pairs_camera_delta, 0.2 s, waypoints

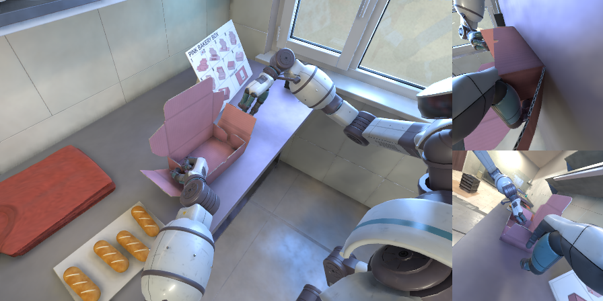R 88 -149 1021, -33 80 50, -67 18 -72, 16, tips 21 32 153, 23 84 155, 8 54 93. L -172 58 888, -78 -12 61, -56 56 -61, 0, tips 25 -45 133, 29 -64 135, 9 -56 78. Camera 738, 4 -68 -73

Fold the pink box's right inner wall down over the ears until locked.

R: position x=-29 y=+11 z=-32 rotation rx=-3.6 ry=-5.5 rz=-1.2 grip=+1 thumb thumb_x=+0 thumb_y=-1 thumb_z=+0 index index_x=-1 index_y=+0 index_z=+0 middle middle_x=+0 middle_y=+0 middle_z=-1 | L: position x=-4 y=+5 z=+9 rotation rx=+2.5 ry=-2.1 rz=+2.2 thumb thumb_x=+1 thumb_y=-11 thumb_z=-5 index index_x=+1 index_y=+10 index_z=-6 middle middle_x=+0 middle_y=+0 middle_z=+0
